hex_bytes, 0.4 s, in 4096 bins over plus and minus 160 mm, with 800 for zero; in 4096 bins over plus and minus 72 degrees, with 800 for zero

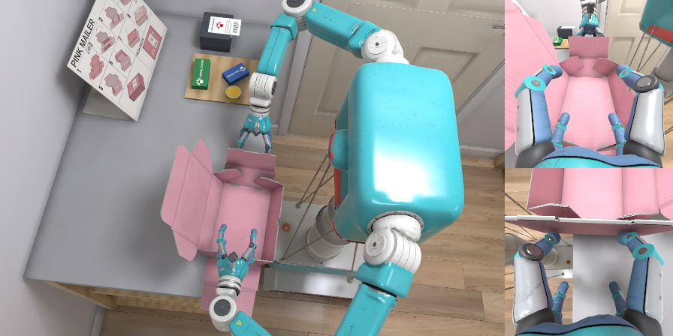R 63 1187 603, -7 81 -58, -64 41 65, 104, tips 0 -59 123, 59 0 123, 0 58 123, -58 0 123. L 16 1138 305, 15 27 95, 72 -69 9, 99, tips 0 57 123, 56 0 123, 0 -55 123, -56 0 123. Base. Camera 2115, 4 91 41, 100 -5 0

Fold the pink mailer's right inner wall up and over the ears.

8008008008008008002D08008008008008008008008008008008008007B87C27FF8008008005728007A17FF7D28007FF80084480283A8007FF800800800
